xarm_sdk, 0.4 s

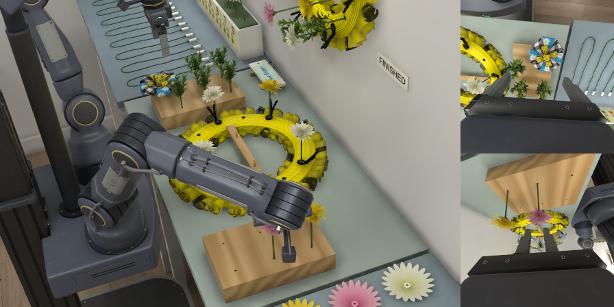R 378 -466 198, 11 70 -71, -99 16 0, 25. L 325 300 235, 0 0 -100, 0 100 0, 110. Base. Camera 59 -1425 1136, 19 77 -61, 94 -31 -10
right.set_servo_cartesian([377.8, -466.0, 197.6, 180.0, 45.0, -99.3])
right.set_gripper_position(197)
left.set_servo_cartesian([325.5, 300.5, 234.9, -180.0, -0.1, -180.0])
left.set_gripper_position(850)
base.move(0.0, 0.0, 0.0)

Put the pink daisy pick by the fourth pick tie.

right.set_servo_cartesian([358.1, -532.1, 172.0, 180.0, 45.0, -99.3])
left.set_servo_cartesian([325.5, 300.2, 234.9, -180.0, -0.1, -180.0])
